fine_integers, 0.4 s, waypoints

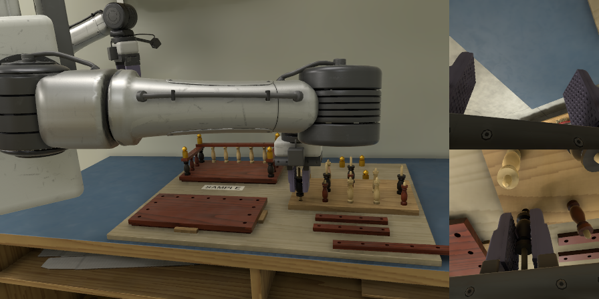R 529 -110 61, 0 0 -100, 71 -71 0, 16. L 321 404 292, 0 0 -100, 0 -100 0, 94. Base. Camera 24 -777 379, 43 86 -26, 88 -46 -8
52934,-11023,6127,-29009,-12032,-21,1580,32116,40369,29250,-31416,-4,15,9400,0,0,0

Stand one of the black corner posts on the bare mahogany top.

50090,-8416,9347,-29005,-12021,-15,0,32126,40372,29254,-31414,-3,13,9400,8,1,-6
